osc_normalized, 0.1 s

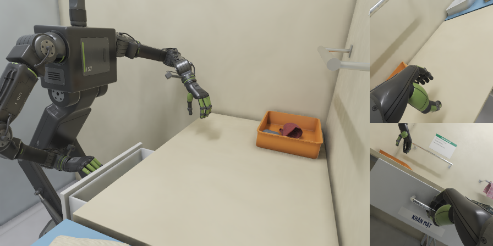R 227 -155 723, 71 23 -67, 68 2 73, 0, tips 14 45 122, 21 51 123, 4 44 122, -12 47 119, -26 56 108. L 484 178 936, 8 -4 -100, -90 43 -9, 60, tips 15 -9 124, 21 -84 125, 4 -84 125, -12 -85 122, -28 -87 110. Base. Camera 859 -877 1293, -35 87 -34, 92 39 5

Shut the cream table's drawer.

[0.061, 0.002, 0.000, 0.004, -0.013, -0.009, 1.00, 0.000, 0.000, 0.000, -0.004, -0.008, -0.003, 0.000, 0.000, 0.000, 0.000, 0.000, 0.000, 0.000, 0.000, 0.000, 0.000, 0.000, 0.000, 0.000, 0.000, 0.000, -0.25, 0.000, 0.000, 0.000, 0.000, 0.000, 0.000, 0.000, 0.000, 0.000, 0.000, 0.000, 0.000, 0.000, 0.000, 0.000, 0.000, 0.000, 0.000]
